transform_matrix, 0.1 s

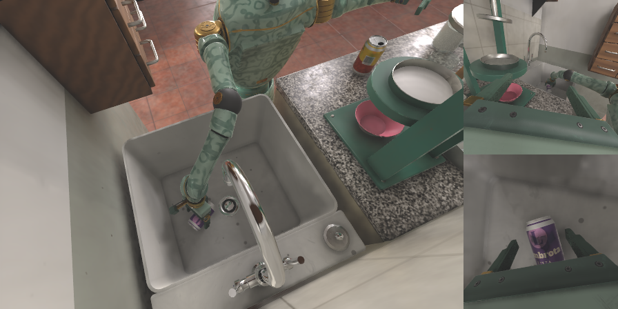R 677 -525 65, 23 -21 -95, -89 -43 -12, 94. L 487 197 591, 46 -88 -12, -89 -45 -10, 110. Camera 905 -428 934, -44 14 -89, 38 93 -5
right matrix: 0.389 -0.893 0.227 0.677 -0.877 -0.434 -0.206 -0.525 0.283 -0.118 -0.952 0.065; gripper: 0.094
left matrix: -0.039 -0.885 0.464 0.487 -0.150 -0.453 -0.879 0.197 0.988 -0.104 -0.115 0.591; gripper: 0.110

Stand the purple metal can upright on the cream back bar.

right matrix: 0.382 -0.897 0.223 0.679 -0.880 -0.426 -0.208 -0.527 0.282 -0.117 -0.952 0.044; gripper: 0.091
left matrix: -0.039 -0.885 0.464 0.487 -0.150 -0.453 -0.878 0.197 0.988 -0.104 -0.116 0.591
